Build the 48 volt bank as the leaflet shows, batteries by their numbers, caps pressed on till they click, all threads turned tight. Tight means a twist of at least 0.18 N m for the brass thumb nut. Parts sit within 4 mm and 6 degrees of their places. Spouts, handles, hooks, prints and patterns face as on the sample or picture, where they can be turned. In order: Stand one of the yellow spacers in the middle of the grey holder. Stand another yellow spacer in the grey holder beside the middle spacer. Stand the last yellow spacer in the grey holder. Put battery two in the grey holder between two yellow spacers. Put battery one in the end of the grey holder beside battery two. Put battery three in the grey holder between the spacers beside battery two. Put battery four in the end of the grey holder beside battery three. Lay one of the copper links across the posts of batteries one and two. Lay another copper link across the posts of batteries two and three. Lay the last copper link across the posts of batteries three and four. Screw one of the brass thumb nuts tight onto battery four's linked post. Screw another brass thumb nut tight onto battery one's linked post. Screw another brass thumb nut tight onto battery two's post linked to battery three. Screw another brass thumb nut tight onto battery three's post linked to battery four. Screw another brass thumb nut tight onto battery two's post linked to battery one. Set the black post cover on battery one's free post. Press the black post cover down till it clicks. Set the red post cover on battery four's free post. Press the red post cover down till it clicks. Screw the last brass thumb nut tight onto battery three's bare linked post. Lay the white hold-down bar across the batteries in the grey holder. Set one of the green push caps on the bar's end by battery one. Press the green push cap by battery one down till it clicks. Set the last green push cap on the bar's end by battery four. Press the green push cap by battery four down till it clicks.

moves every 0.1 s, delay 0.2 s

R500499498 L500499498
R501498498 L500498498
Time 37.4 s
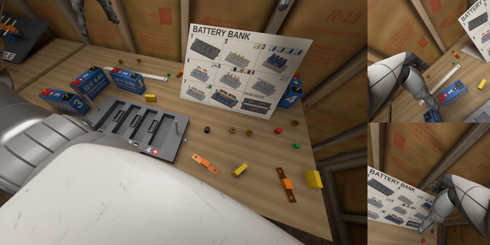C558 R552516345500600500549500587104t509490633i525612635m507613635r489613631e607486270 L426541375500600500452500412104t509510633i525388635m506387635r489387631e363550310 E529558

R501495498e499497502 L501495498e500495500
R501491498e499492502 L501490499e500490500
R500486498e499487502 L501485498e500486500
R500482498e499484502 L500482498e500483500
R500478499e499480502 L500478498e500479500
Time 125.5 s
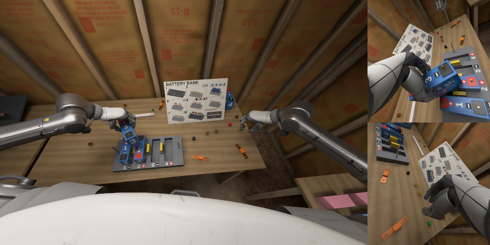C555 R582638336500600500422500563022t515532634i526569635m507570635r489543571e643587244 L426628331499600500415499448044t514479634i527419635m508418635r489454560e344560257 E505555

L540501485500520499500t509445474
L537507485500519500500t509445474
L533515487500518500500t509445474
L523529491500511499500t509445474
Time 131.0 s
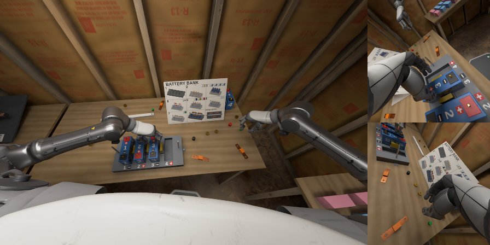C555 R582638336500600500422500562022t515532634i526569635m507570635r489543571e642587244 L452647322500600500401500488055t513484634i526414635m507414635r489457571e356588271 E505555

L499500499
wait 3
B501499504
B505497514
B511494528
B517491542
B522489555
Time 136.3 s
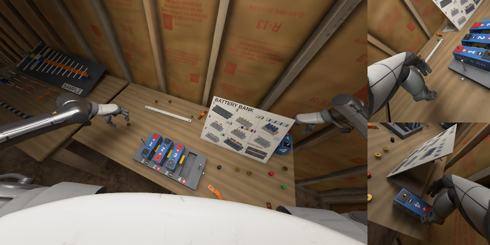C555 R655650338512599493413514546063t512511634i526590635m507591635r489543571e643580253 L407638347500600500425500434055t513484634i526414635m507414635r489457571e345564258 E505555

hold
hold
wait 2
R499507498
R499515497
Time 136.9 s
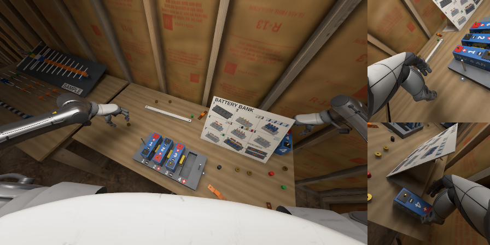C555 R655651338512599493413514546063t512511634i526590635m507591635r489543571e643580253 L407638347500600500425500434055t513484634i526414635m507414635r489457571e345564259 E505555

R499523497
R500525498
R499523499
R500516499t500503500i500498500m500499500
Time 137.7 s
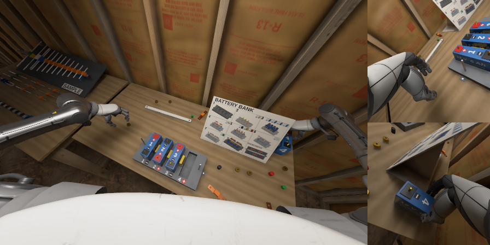C555 R655664337512599493413514546056t513515634i526586635m507588635r489543571e640587255 L407638347500600500425500434055t513484634i526414635m507414635r489457571e345564258 E505555

Rt500499500i500495500m500496500
Ri500500501m500496500
Rm500496500
Rt500502500i499500500m500500501
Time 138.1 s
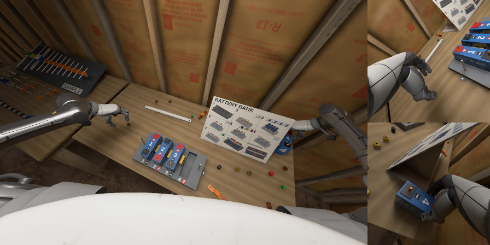C555 R655664337512599493413514546051t513516634i526582635m507583635r489543571e640587256 L407638347500600500425500434055t513484634i526414635m507414635r489457571e345564259 E505555

Rt502523496i499488498m500491498r500500499
Rt505544486i498478494m499480493r500500497
Rt507556476i497471491m499472488
R499499499t507554476i497471491m499473489r500500497
Rt507555475i497469490m499471488r500500497
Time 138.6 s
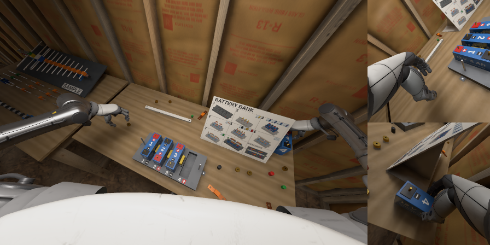C555 R655664337512599493413514546046t513519634i526581635m507581635r489544570e640587256 L407638347500600500425500434055t513484634i526414635m507414635r489457571e345564259 E505555

Rt507555475r500500497
Rt507555475r500501497
R499498499t507555475r500501497
R499492499t507555475r500501497e503494500
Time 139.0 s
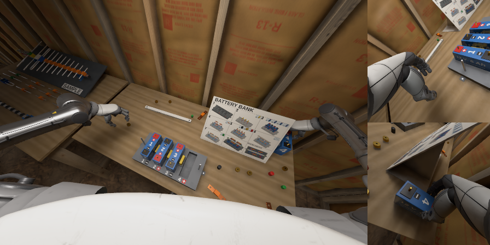C555 R655664337512599493413514546045t514520634i526580635m507581635r489544565e640587256 L407638347500600500425500434055t513484634i526414635m507414635r489457571e345564259 E505555

R499482499t507555475r500501497e506489498
R500466499t507555475
R499453499t507555475r500501498
R499443499t507555475r500501499
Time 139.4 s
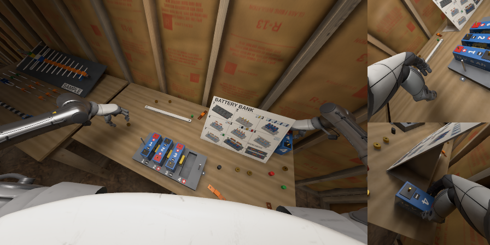C555 R655662337513599493413514546045t514520634i526581635m507581635r489545562e641584254 L407638347500600500425500434055t513484634i526414635m507414635r489457571e345564258 E505555

R498440499t507555475r500501499
R498441499t507555475m499471489
R499443499t507555475
R500443499t507555475
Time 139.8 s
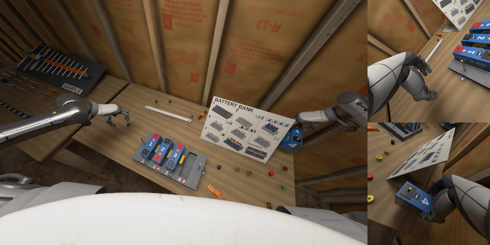C555 R655642337513599494413514546045t514520634i526581635m507581635r489546560e646575250 L407638347500600500425500434055t513484634i526414635m507414635r489457571e345564258 E505555

R499443499t507555474m498471488e506472501
R499442499t507555474e505471503
R499443499t507555474e503475504
R498445499t507555475e502477505
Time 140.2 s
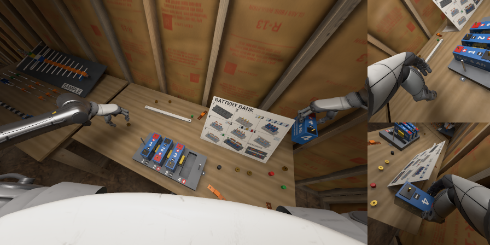C555 R654617337513599494413514546045t514520634i527581635m508581635r489546560e649560248 L407638347500600500425500434055t513484634i526414635m507414635r489457571e345564258 E505555

R498450499t507555475e501479506
R499460498t507555474
R499472498t507555474
R499485499t507555474
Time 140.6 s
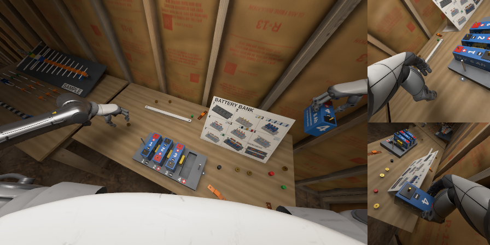C555 R655598337513599494413514546045t514520634i527581635m508581635r489546560e650553248 L407638347500600500425500434055t513484634i526414635m507414635r489457571e345564258 E505555

Rt507555474
Rt507555474
Rt507555474
Rt507555474
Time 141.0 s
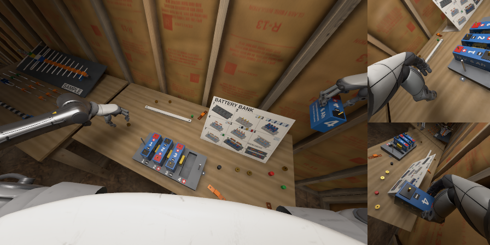C555 R655592337512599493413514546045t514520634i527581635m508581635r489546560e650550249 L407638347500600500425500434055t513484634i526414635m507414635r489457571e345564258 E505555

Rt507555474
R497496498t507555474
R496496497t507555474
Rt507555474
R498496498t507555474
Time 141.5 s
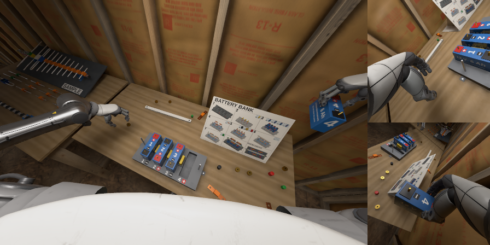C555 R654592337512599493413514546045t514520634i527581635m508581635r489546560e650550249 L407638347500600500425500434055t513484634i526414635m507414635r489457571e345564258 E505555

Rt507555474
Rt507555474
Rt507555474 B500501500
Rt507555474 B501506500
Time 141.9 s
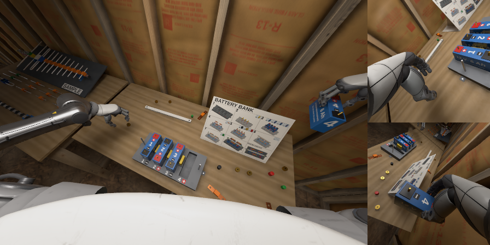C555 R654592337512599493413514546045t514520634i527581635m508581635r489546560e650550249 L407638347500600500425500434055t513484634i526414635m507414635r489457571e345564258 E505555

Rt507555474 B503513500
Rt507555474 B505521500
Rt507555474 B507528500
Rt507555474 B508535500
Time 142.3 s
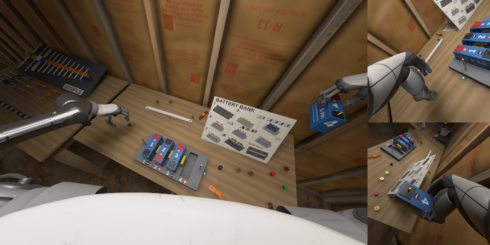C555 R654592337512599493413514546045t514520634i527581635m508581635r489546560e650550249 L406638348499600500425500434055t513484634i526414635m507414635r489457571e344564259 E505555

Rt507555474 B510541500
Rt507555474 B511547500
Rt507555474 B512553500
Rt507555474 B513558500
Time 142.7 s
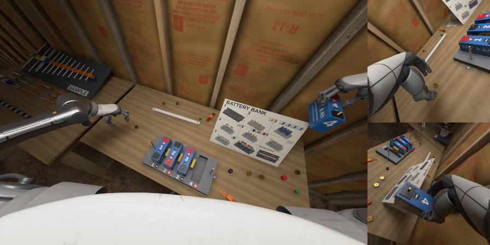C555 R654592337512599493413514546045t514520634i527581635m508581635r489546560e650550249 L406638347500600500425500434055t513484634i526414635m507414635r489457571e344564258 E505555

Rt507555474 B515562500
Rt508555474 B516566500
Rt508555474 B516569500
Rt508555474 B516571500
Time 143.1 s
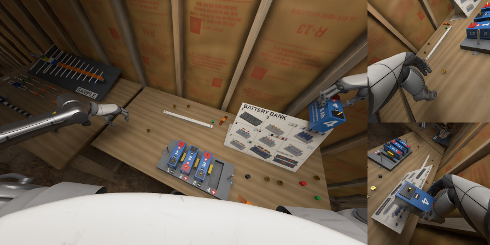C555 R654592337512599493413514546045t514520634i527581635m508581635r489546560e650550249 L406638347500600500425500434055t513484634i526414635m507414635r489457571e344564259 E505555

Rt508555474 B517572500
Rt508555474 B517573500
Rt508555474 B517573500
Rt508555474 B517572500
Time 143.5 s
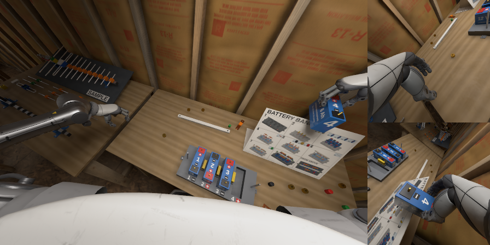C555 R654592337512599493413514546045t514520634i527581635m508581635r489546560e651550249 L407638347500600500425500434055t513484634i526414635m507414635r489457571e345564258 E505555

Rt508555474 B517571500
Rt508555474 B516568500
Rt508555474 B515565500
Rt508555474 B514561500
